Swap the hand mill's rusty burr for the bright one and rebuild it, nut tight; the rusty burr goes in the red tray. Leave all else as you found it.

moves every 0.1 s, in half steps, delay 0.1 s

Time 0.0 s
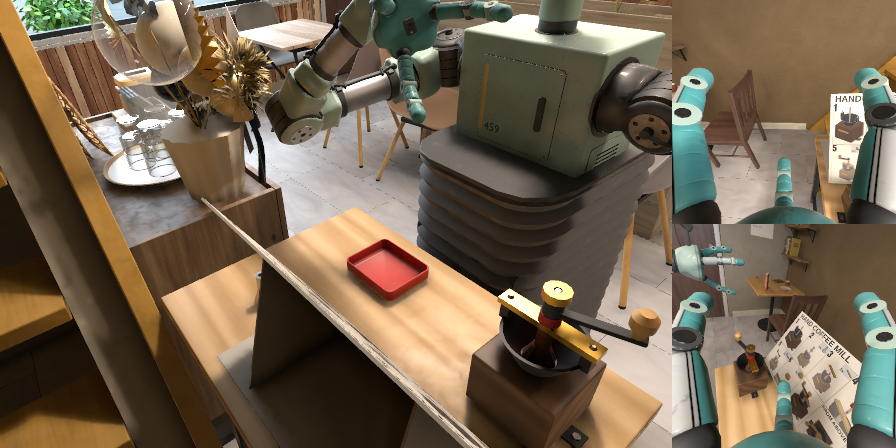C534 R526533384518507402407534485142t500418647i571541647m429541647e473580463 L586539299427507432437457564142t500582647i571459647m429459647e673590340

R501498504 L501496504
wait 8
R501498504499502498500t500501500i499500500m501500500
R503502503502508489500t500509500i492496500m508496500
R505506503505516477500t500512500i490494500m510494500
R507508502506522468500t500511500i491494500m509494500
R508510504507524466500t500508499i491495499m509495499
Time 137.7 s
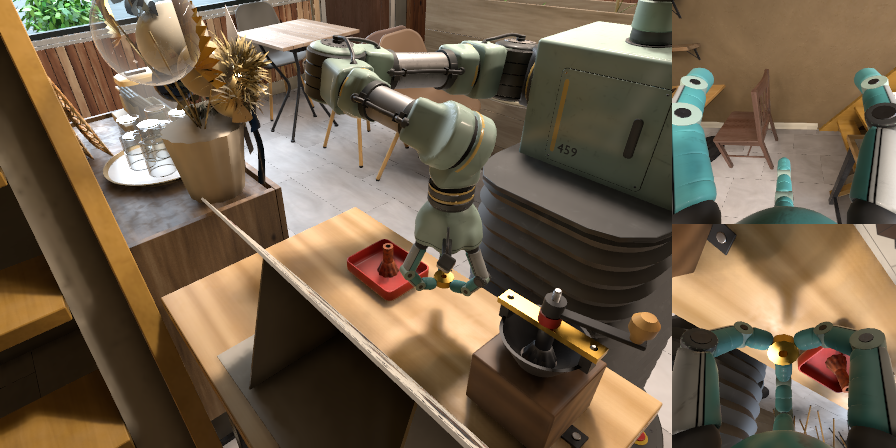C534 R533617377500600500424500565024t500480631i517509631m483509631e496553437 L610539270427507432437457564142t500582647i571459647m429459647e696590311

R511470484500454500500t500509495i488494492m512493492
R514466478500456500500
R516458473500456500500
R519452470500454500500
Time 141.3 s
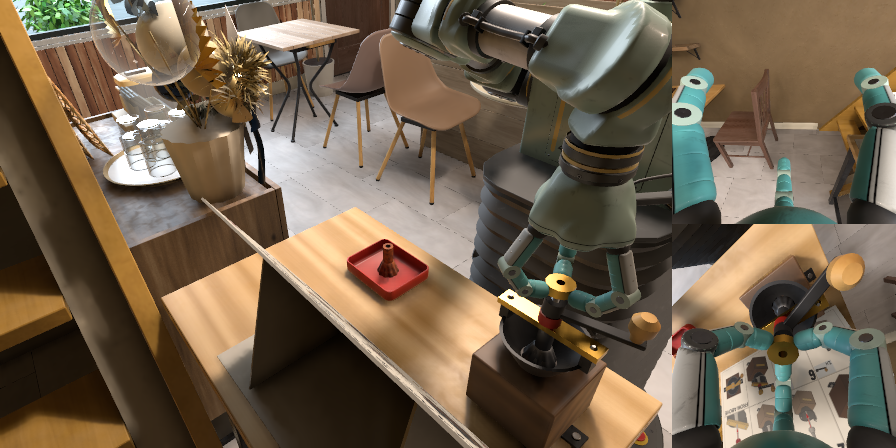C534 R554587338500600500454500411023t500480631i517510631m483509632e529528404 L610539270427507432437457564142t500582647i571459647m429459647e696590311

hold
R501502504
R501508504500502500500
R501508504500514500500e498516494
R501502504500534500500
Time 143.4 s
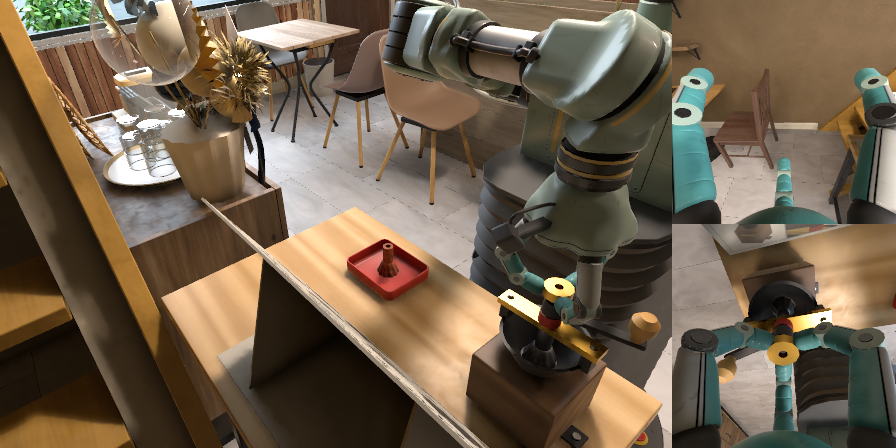C534 R554589338501600500516500599023t500480631i517509631m483509631e526535403 L610539270427507432437457564142t500582647i571459647m429459647e696590311

R501498504500628500500
R501498504500628500500
R501498504500628500500e497522492
R501498504500628500500
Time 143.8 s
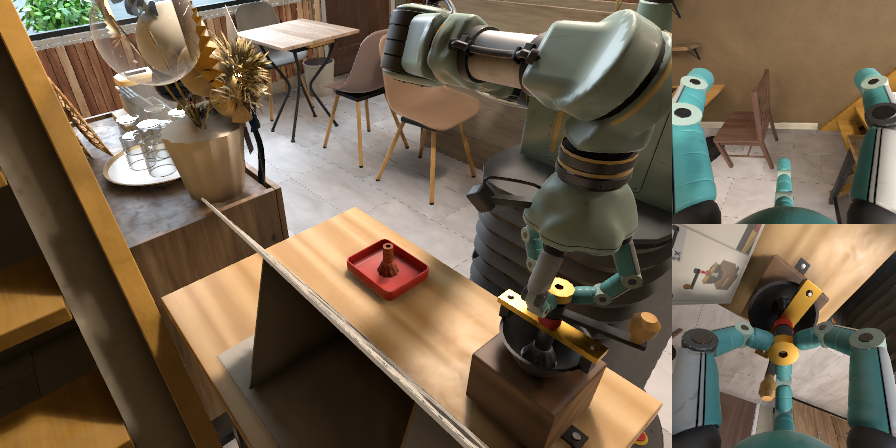C534 R554589338500600500581500559023t500480631i517509631m483509631e525537403 L610539270427507432437457564142t500582647i571459647m429459647e696590311

R501500504500628500500
R501498504500628500500
R501498504500626500500
R501498504500626500500
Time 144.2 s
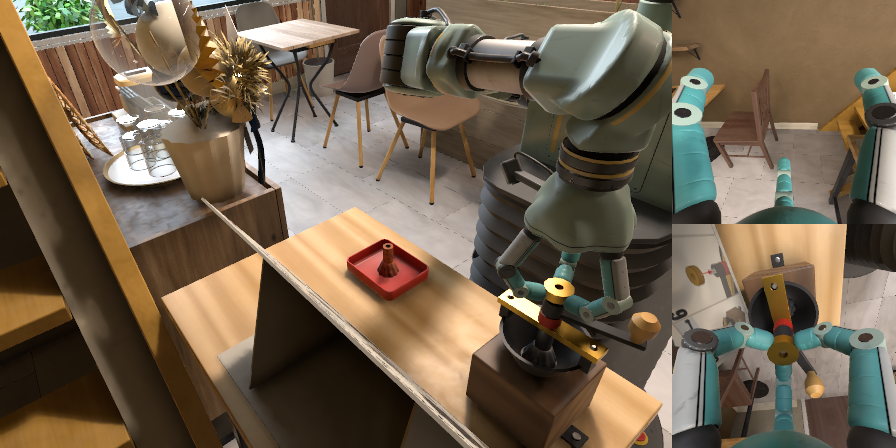C534 R554589338500600499599500484023t500480631i517509631m483509632e524540402 L610539270427507432437457564142t500582647i571459647m429459647e696590311

R501498504500628500500
R501498504500628500500e502528489
R501498504500628500500
R501498504500620500500
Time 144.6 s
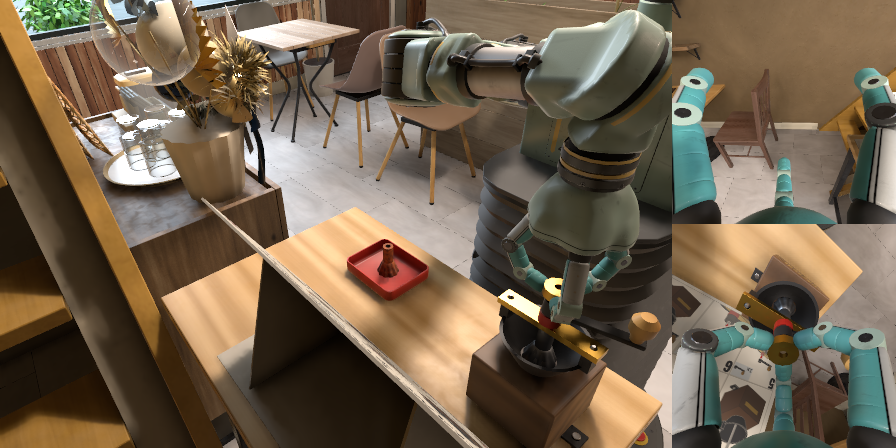C534 R554589338499600500558500419023t500480631i517509631m483509632e524543401 L610539270427507432437457564142t500582647i571459647m429459647e696590311

R501498504500584500500
hold
hold
hold
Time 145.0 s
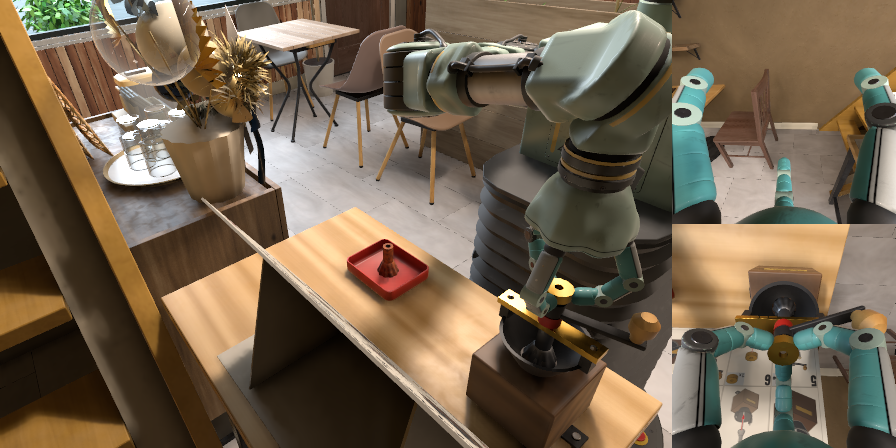C534 R554589338499600500515500401023t500480631i517509631m483509632e525546400 L610539270427507432437457564142t500582647i571459647m429459647e696590311

hold
R501498504499494498500t500504498i493497497m506495496
R501498504499486498500t500499500i499500500m501500500
R501498504500470500500t500498500i501501500m499501500
R499500504498452501500t500497500i503501500m498501500
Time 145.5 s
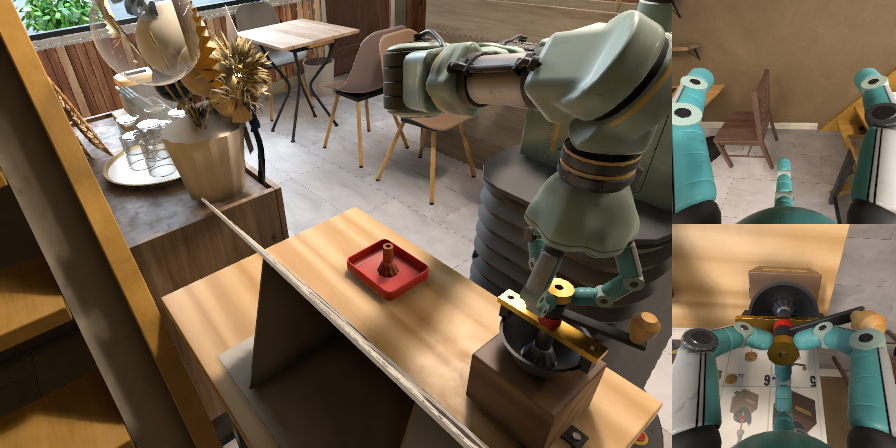C534 R554589338500600500518500402024t500480631i517510631m482509632e524546400 L610539270427507432437457564142t500582647i571459647m429459647e696590311

R499500504498420501500t500497500m498502500
R499498504500390500500
R501496502500372500500t500499500
R501496502500366500500
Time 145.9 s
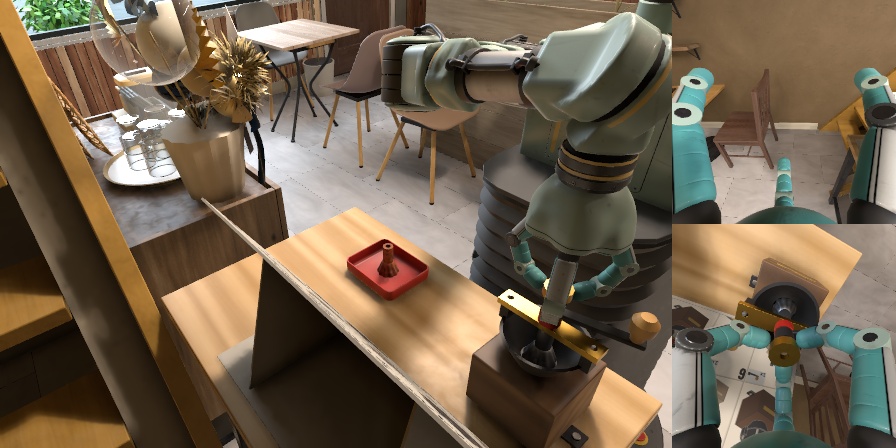C534 R554589338500600500558500419030t500476631i520511632m480511632e524544401 L610539270427507432437457564142t500582647i571459647m429459647e696590311

R501496502500366500500
R499498504500366500500t500500501i501501501m499501500e505484503
R499498504500366500500
R501498504499366498500t500499501
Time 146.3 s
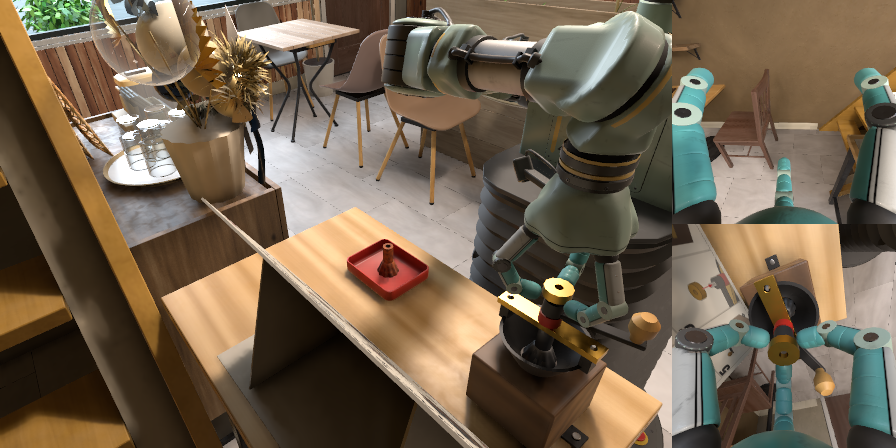C534 R554589338500600500599500488031t500476632i520511632m480512632e525540402 L610539270427507432437457564142t500582647i571459647m429459647e696590311

R501496504499364498500i501501500
R501496502498364501500i501501500
R499496503498366501500
R501498504500366500500e506496498
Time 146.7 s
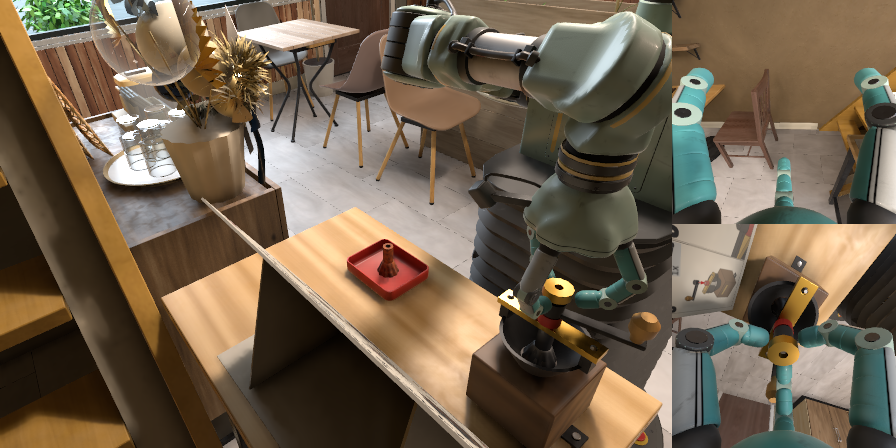C534 R554589338500600500575500566033t500475633i521512632m479512632e526537403 L610539270427507432437457564142t500582647i571459647m429459647e696590311

R499498504500366500500
R501498504500364500500
R501496502500364500500
R501496504500366500500
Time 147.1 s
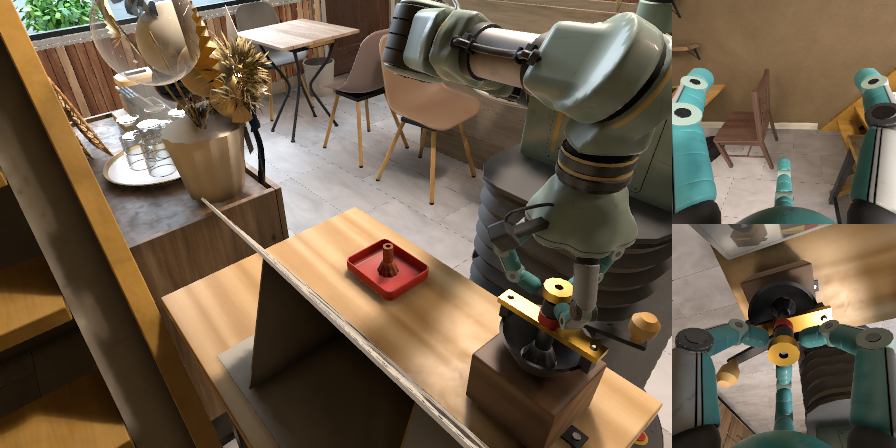C534 R554589338500600500502500600034t500475633i521512632m479512632e526535403 L610539270427507432437457564142t500582647i571459647m429459647e696590311

R501498504500366500500
R501498504499366498500
R499498503499364498500
R501496502499364498500
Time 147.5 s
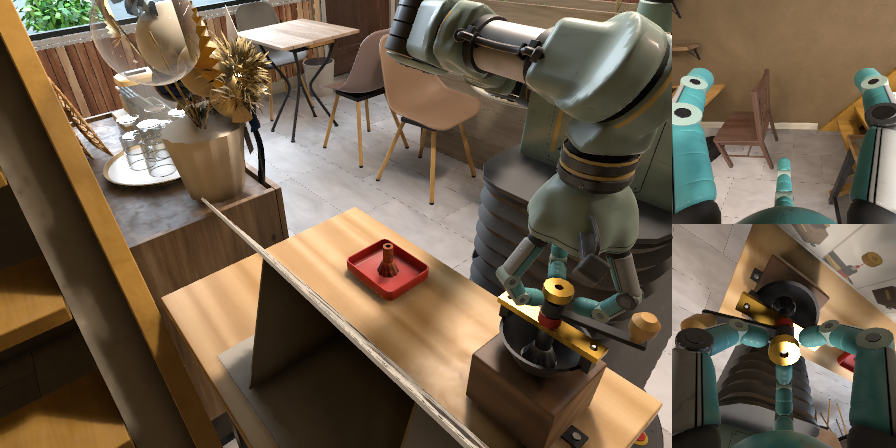C534 R554589338500600501428499569034t500475633i521512632m479512632e527532403 L610539270427507432437457564142t500582647i571459647m429459647e696590311

R501496502498364501500
R501498504498366501500
R501498504500366500500e504500499
R499498504500366500500
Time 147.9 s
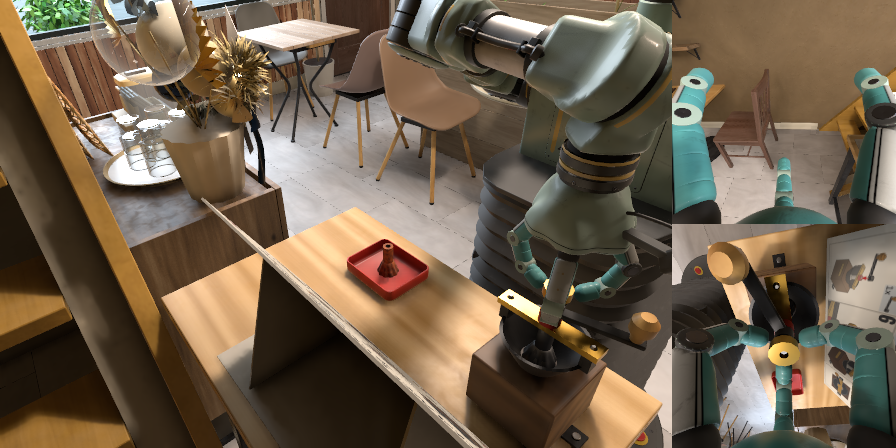C534 R554589338500600500400500492034t500475633i521512632m479512632e528530404 L610539270427507432437457564142t500582647i571459647m429459647e696590311

R501498504500364500500
R501498504500372500500
R501498504500412500500
R501498504500456500500
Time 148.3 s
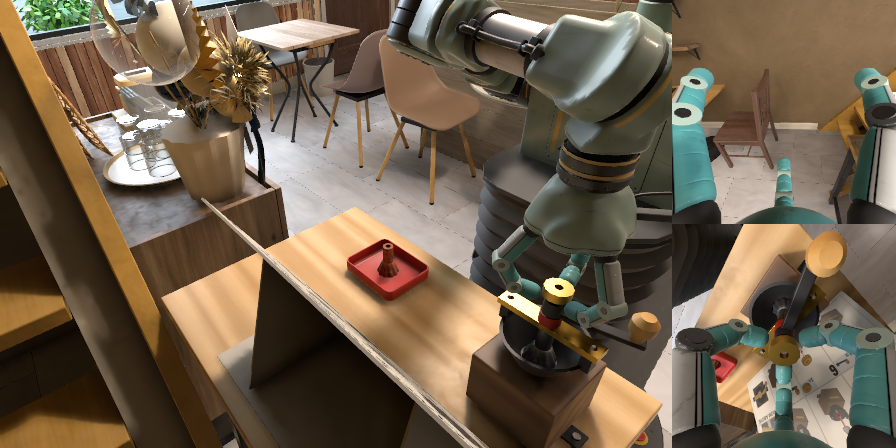C534 R554589338500600500438500422034t500475633i521512632m479512632e528530404 L610539270427507432437457564142t500582647i571459647m429459647e696590311

hold
hold
R499496503
hold
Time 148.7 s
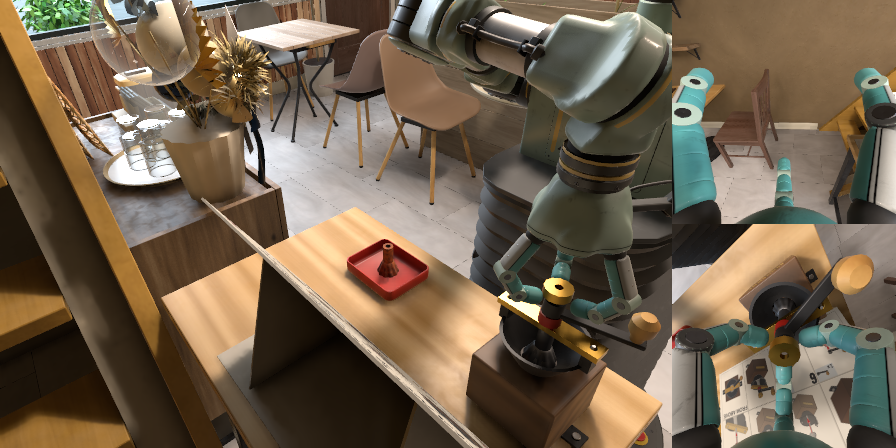C534 R554589338500600500454500411034t500475633i521512632m479512632e528529404 L610539270427507432437457564142t500582647i571459647m429459647e696590311

hold
Rt500505500i497498500m503498500
Ri496498500m504498500
Rt500505500i496498500m504498500
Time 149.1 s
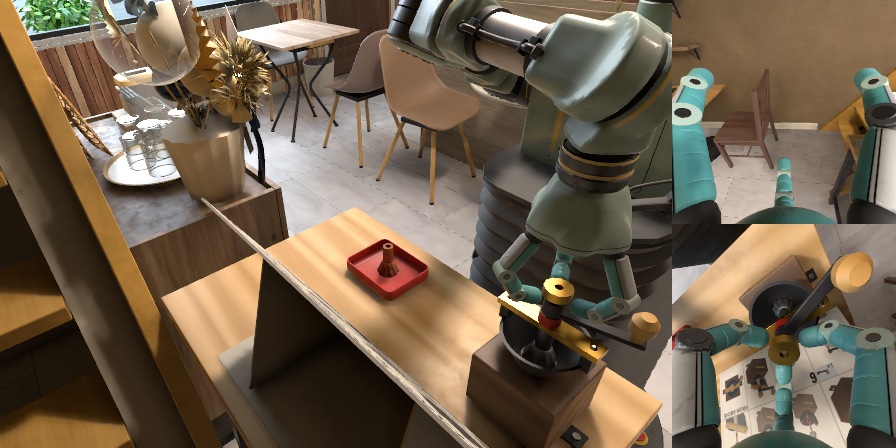C534 R553589338500600500454500411033t500476633i521512632m479512632e528529404 L610539270427507432437457564142t500582647i571459647m429459647e696590311

Rt500499500i496498500m504498500
Ri501500500m502499500
Rt500503498i495497497m505497497
R501498504t500508495i490494493m510494493
Rt500508496
R501498504500508500500
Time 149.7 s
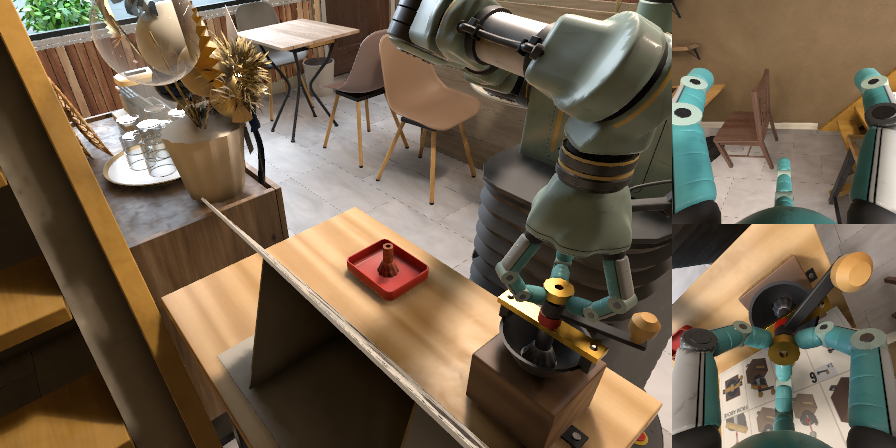C534 R553589338500600500454500411025t500479632i518510632m483510632e528529404 L610539270427507432437457564142t500582647i571459647m429459647e696590311

R501496504500544500500t500506497
R501496504500586500500
R501496504500618500500
R501496504500628500500e498512494
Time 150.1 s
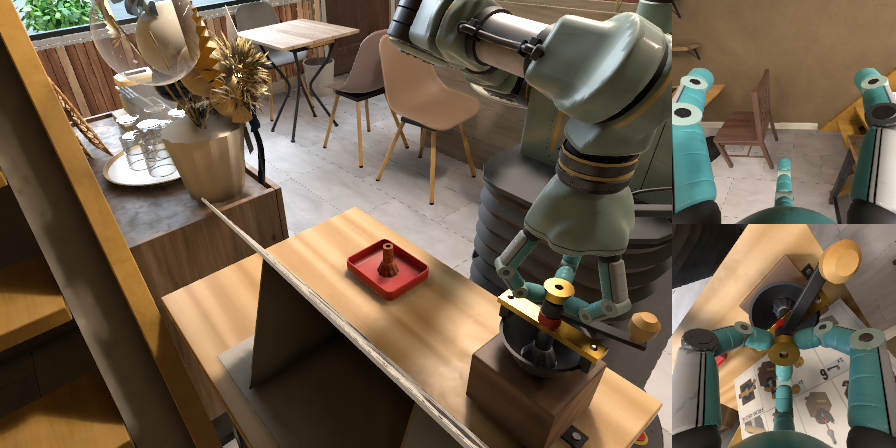C534 R554589338500600500435500424024t500480632i518509632m484510632e528529404 L610539270427507432437457564142t500582647i571459647m429459647e696590311

R501496504500630500500t500507496i489495494m510494494
R501496504498630501500t500508495i488495492m511493492
R501496504499632503500t500509495i486494492m512492492
R501496504500632500500
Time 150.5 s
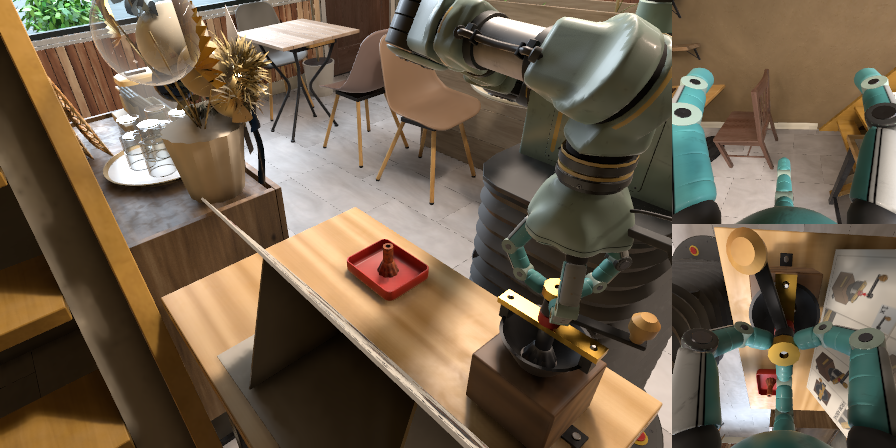C534 R554589338500600501400500493023t500480632i517509632m484510632e528531404 L610539270427507432437457564142t500582647i571459647m429459647e696590311

R501496504500630500500
R501496504500630500500e498516494
R501496504500630500500
R501496504500632500500
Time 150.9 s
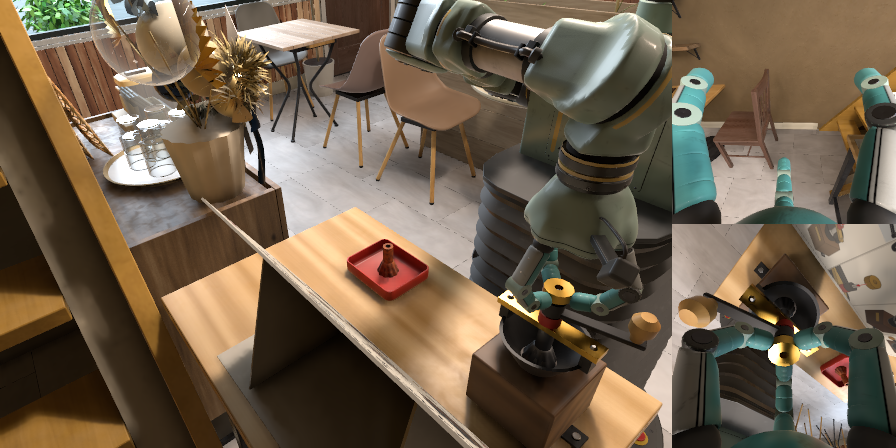C534 R554589338500600500426500568023t500480632i517509632m484510632e527532404 L610539270427507432437457564142t500582647i571459647m429459647e696590311

R501496504500632500500
R501496504500630500500
R501496504500630500500
R501496504500630500500
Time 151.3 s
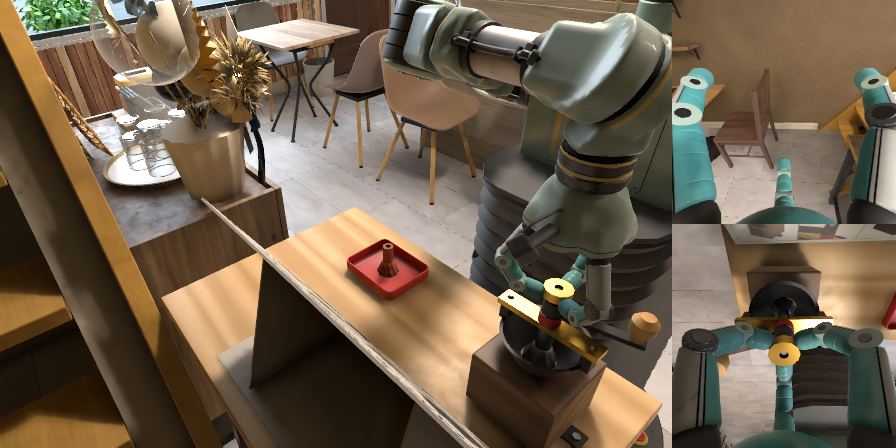C534 R554589338501600500498500600023t500480632i517509632m484510632e526534403 L610539270427507432437457564142t500582647i571459647m429459647e696590311

R501496504500632500500e499518492
R501496504500630500500
R501496504500630500500
R501496504500630500500
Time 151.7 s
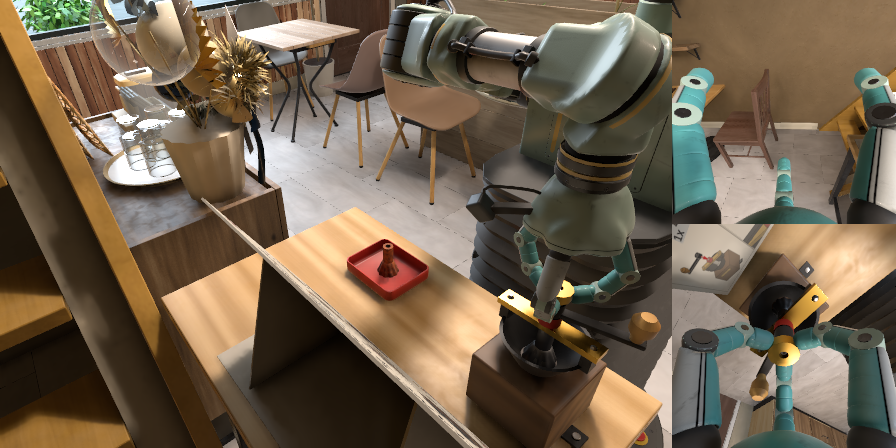C534 R554589338501600500571500570023t500480632i517509632m484510632e525537403 L610539270427507432437457564142t500582647i571459647m429459647e696590311

R501496504500632500500
R501496504500632500500
R501496504500630500500e501522489
R501498504500630500500i486495492m513493491
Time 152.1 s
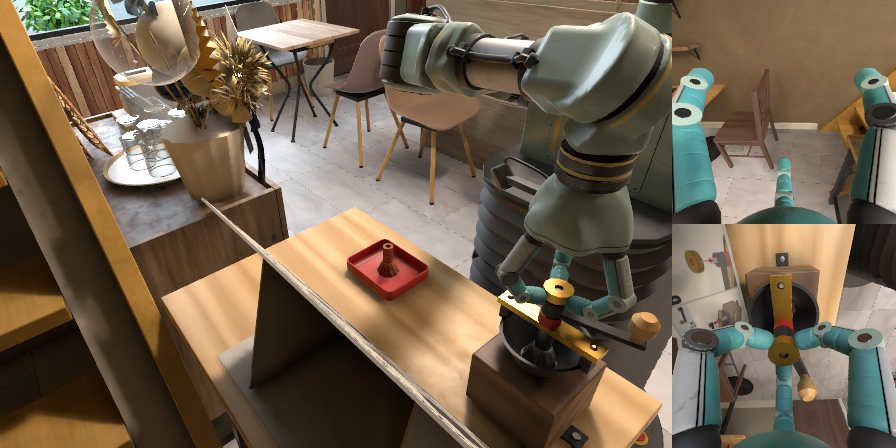C534 R554589338500600499600500497023t500480632i517509632m483510632e524539402 L610539270427507432437457564142t500582647i571459647m429459647e696590311

R501496504500630500500
R501496504500632500500
R501496504500632500500
R501496504500624500500
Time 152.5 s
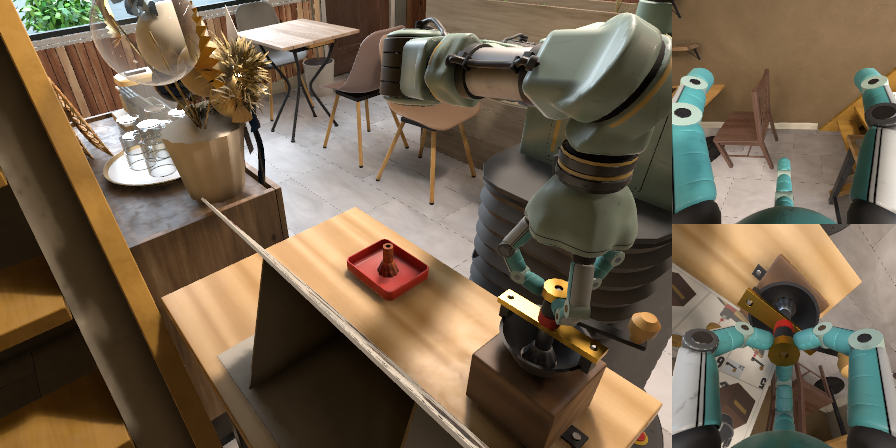C534 R554589338500600499567500426023t500480632i517510632m484510632e524543401 L610539270427507432437457564142t500582647i571459647m429459647e696590311

R501496504500586500500
hold
hold
hold
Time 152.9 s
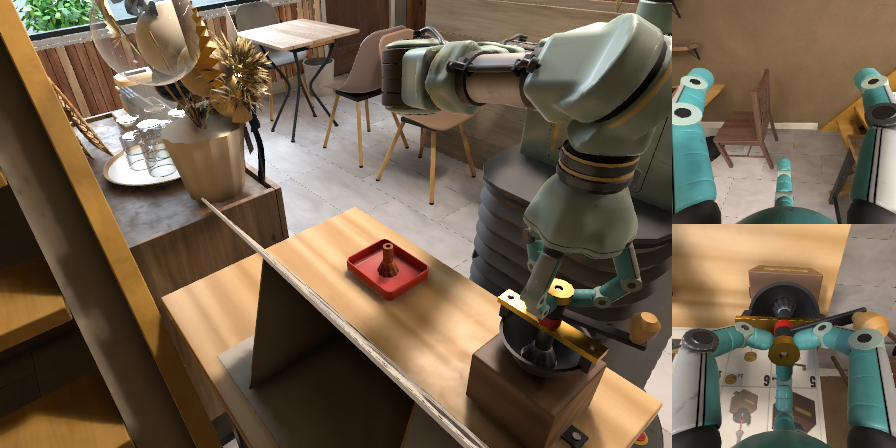C534 R554589338500600500516500401023t500480632i517510632m484510632e524546400 L610539270427507432437457564142t500582647i571459647m429459647e696590311

hold
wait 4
R501496504500494500500t500504498i493497496m507496496
R501496504500486500500t500500499i499500500m501500500
R501496504500472500500t500498500i501501500m499501500
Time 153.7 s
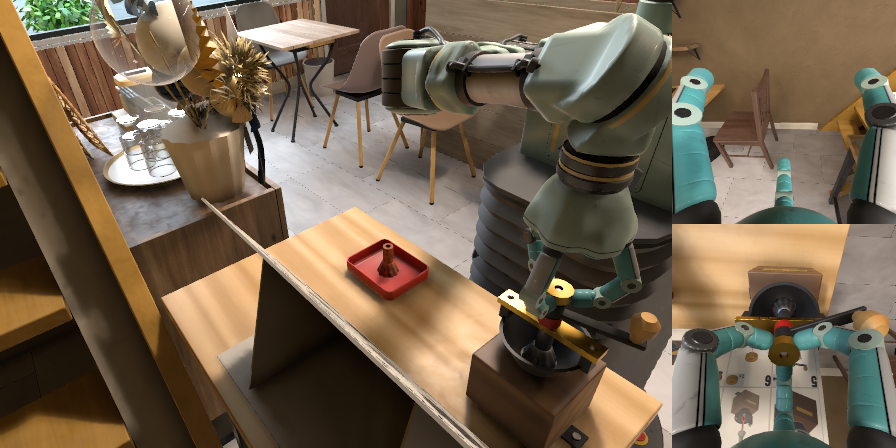C534 R554589338500600500516500401023t500480632i517510632m483510632e524546400 L610539270427507432437457564142t500582647i571459647m429459647e696590311

R501496504500454500500t500497500i502501500m498501500
R501496504500422500500t500497500i503501500m498502500
R501496504500392500500e503490503
R501498504500372500500i502501500m499501499
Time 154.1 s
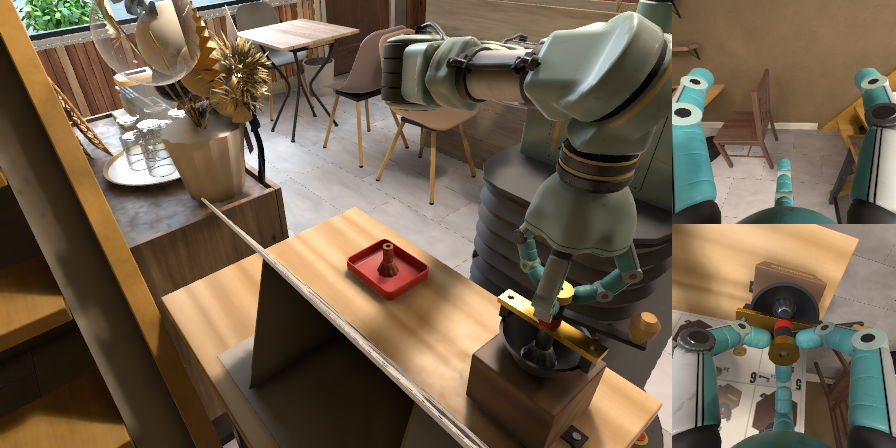C534 R554589338500600500542500409029t500477632i519511632m480511633e524544401 L610539270427507432437457564142t500582647i571459647m429459647e696590311

R501498504500366500500
R499498504500366500500i501501500
R499498503500366500500m499501500
R499498503500366500500i501500500
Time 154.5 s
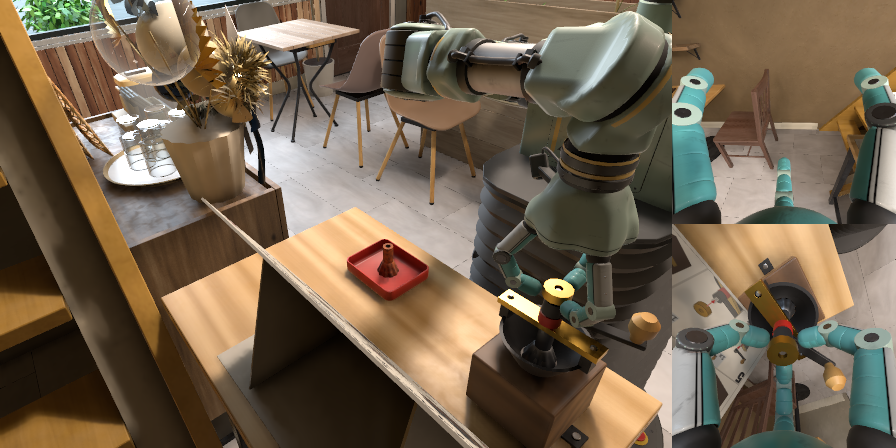C534 R554589338500600500595500467032t500476632i520512632m479512632e525541402 L610539270427507432437457564142t500582647i571459647m429459647e696590311

R501496502499364498500i501500500m499500501
R501496504499364498500
R501496504500364500500t500499501
R501498504498366501500e506492498
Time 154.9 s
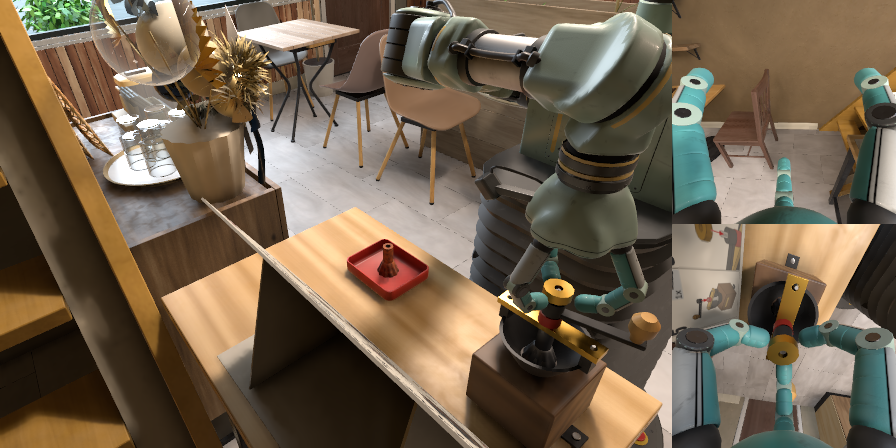C534 R554589338501600500587499548034t500476632i521512633m478512633e525537403 L610539270427507432437457564142t500582647i571459647m429459647e696590311

R501498504498366501500
R499498504500366500500
R499496504500366500500
R501496502500364500500
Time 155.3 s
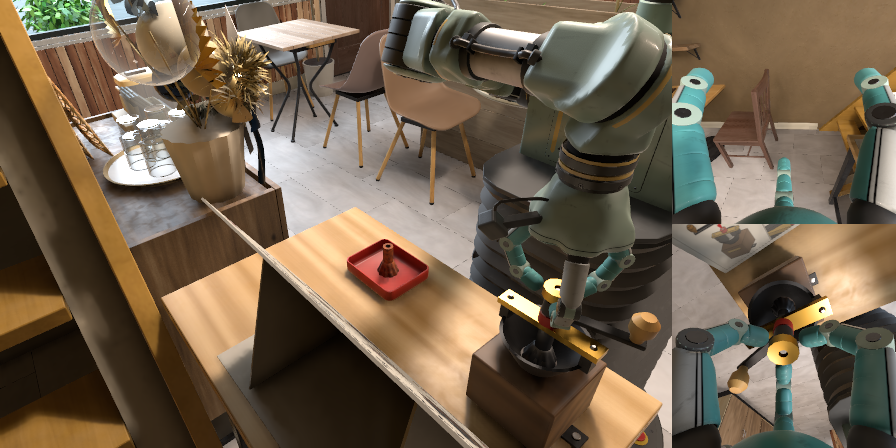C534 R554589338500600500523500597034t500475633i522512633m478512633e526535403 L610539270427507432437457564142t500582647i571459647m429459647e696590311

R501498502500364500500
R501498502500364500500
R501498504500366500500
R501496504499366498500e503500497
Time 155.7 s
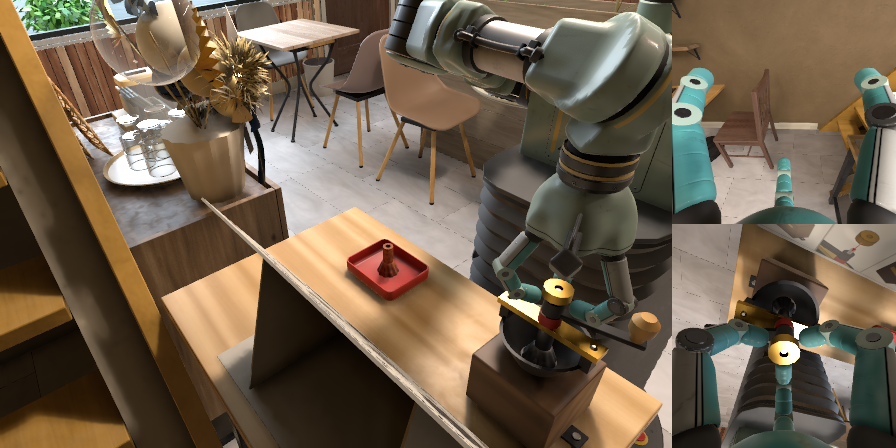C534 R554589338500600501443499582034t500475633i522512633m478512633e527532404 L610539270427507432437457564142t500582647i571459647m429459647e696590311

R501496504499366498500
R499498504500366500500
R499498503500364500500
R501498504500364500500
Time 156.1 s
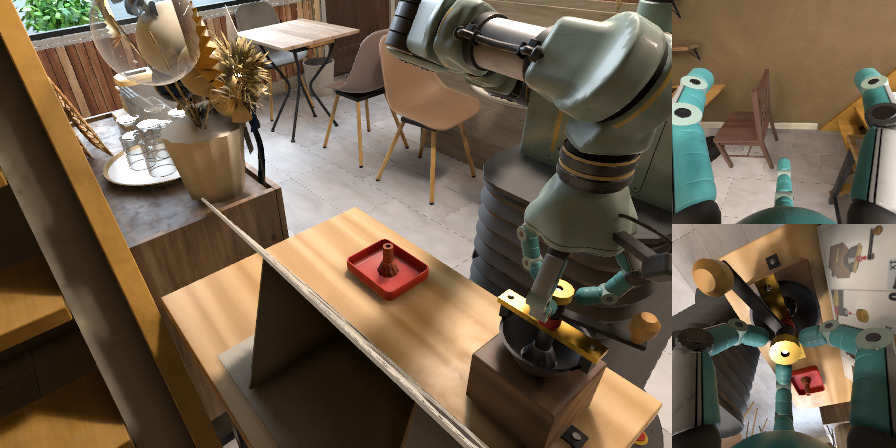C534 R554589338500600501401500514034t500475633i522512633m478512633e528531404 L610539270427507432437457564142t500582647i571459647m429459647e696590311

R501496504500364500500
R501498504500366500500
R501498504500374500500
R501498502500412500500
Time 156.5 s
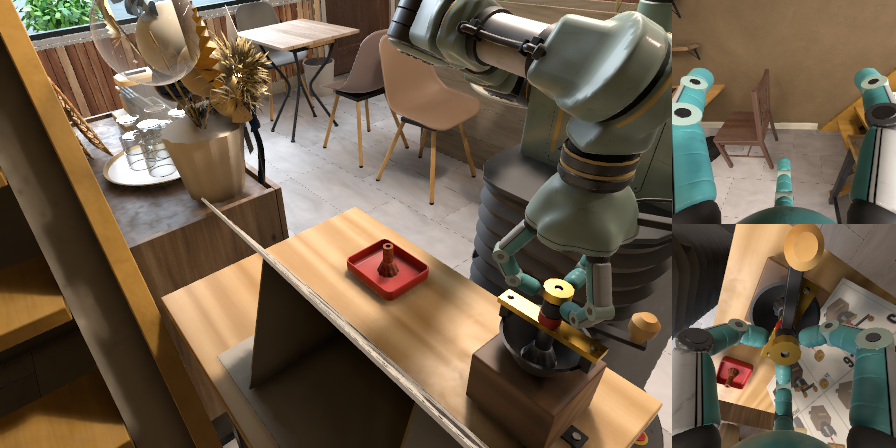C534 R554589338499600500424500435034t500475633i522512633m478512633e528529404 L610539270427507432437457564142t500582647i571459647m429459647e696590311

hold
R501496502500486500500
hold
hold
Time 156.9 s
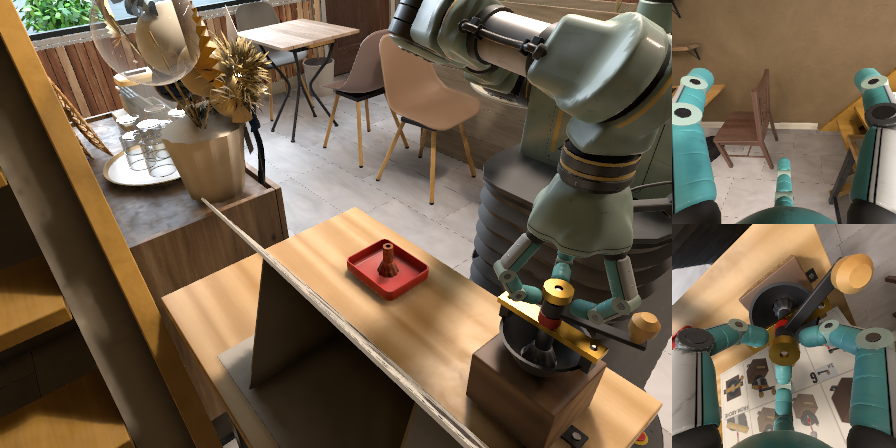C534 R554589338499600500454500411034t500475633i522512633m478512633e529529404 L610539270427507432437457564142t500582647i571459647m429459647e696590311

hold
R501498504
hold
Rt500505500i496498500m505498500
hold
Rt500505500i496498500m505498500
Rt500504500i496497500m501500500
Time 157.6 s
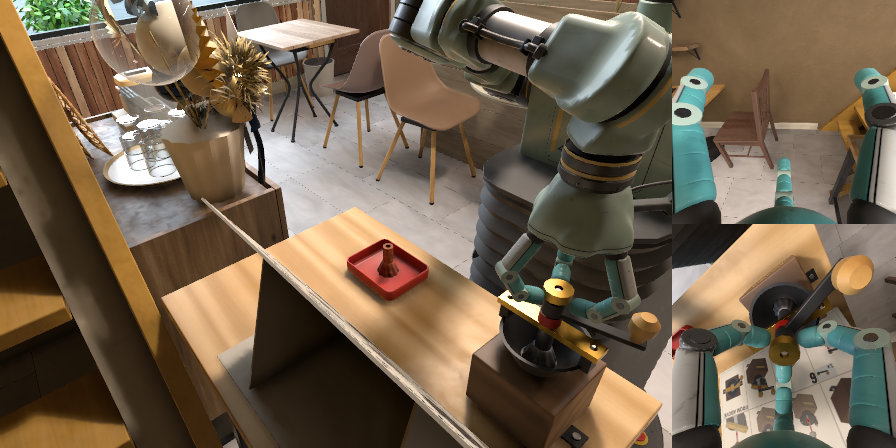C534 R554589338499600500454500411028t500478633i519511633m481511633e529529404 L610539270427507432437457564142t500582647i571459647m429459647e696590311

Rt500499499i500500499m501499499
Rt500502497i495497496m506496496
Rt500506495i490494493m511493492
hold
R501496504500524500500i491495495m510495494
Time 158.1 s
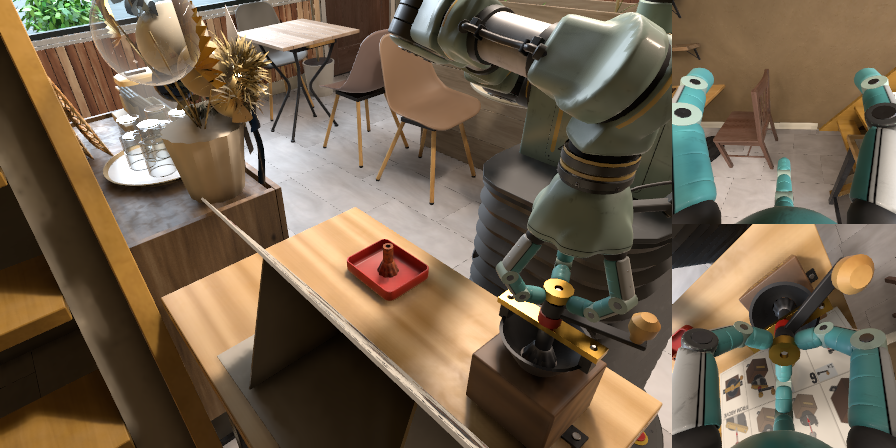C534 R554589338499600501454500411024t500480632i517510632m482510632e529529404 L610539270427507432437457564142t500582647i571459647m429459647e696590311

R501496504498568501500
R501496504498606501500e497512497
R501496504498624501500
R501496504500628500500i490496494m510494494
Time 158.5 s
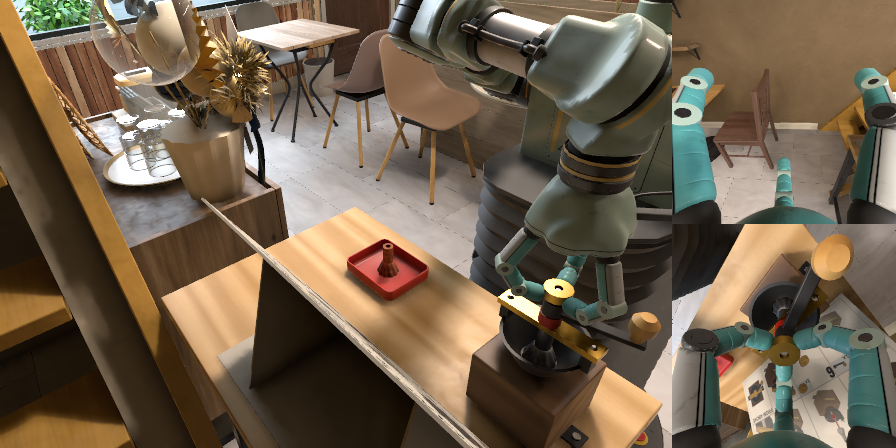C534 R554589338499600500428500431024t500480631i517509632m483510632e528529404 L610539270427507432437457564142t500582647i571459647m429459647e696590311

R501496504500630500500t500507496i488495493m511493493
R501496504500630500500t500508496i487494492m512492492
R501496504500632500500i486494491m513492491
R499496504500632500500
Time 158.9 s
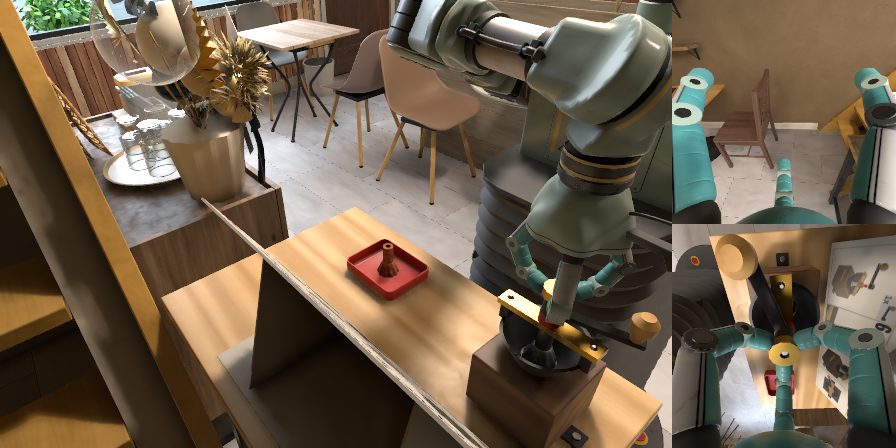C534 R554589338500600501400500503023t500480631i517509632m483510632e528531404 L610539270427507432437457564142t500582647i571459647m429459647e696590311

R499496504498632501500
R499496504498630501500e494516496
R501496504500630500500
R501496504500630500500
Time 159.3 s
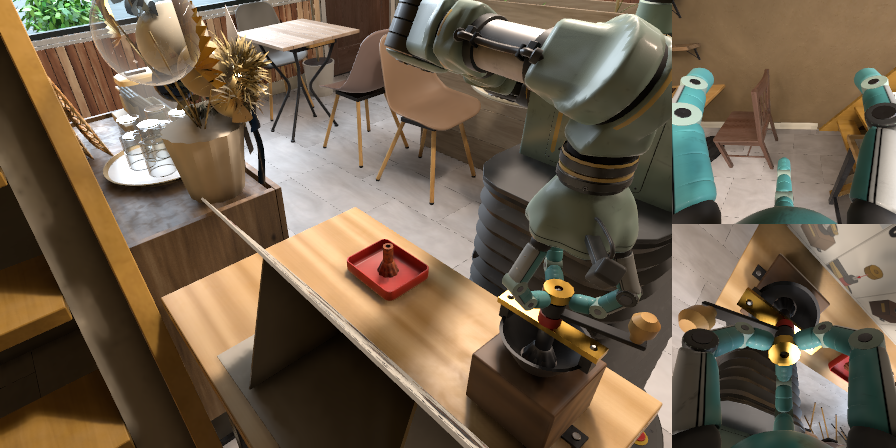C534 R554589338500600500434500575023t500480632i517509632m483509632e527532404 L610539270427507432437457564142t500582647i571459647m429459647e696590311

R502496506500632500500
R502496506500632500500
R502496506500630500500
R502496506500630500500
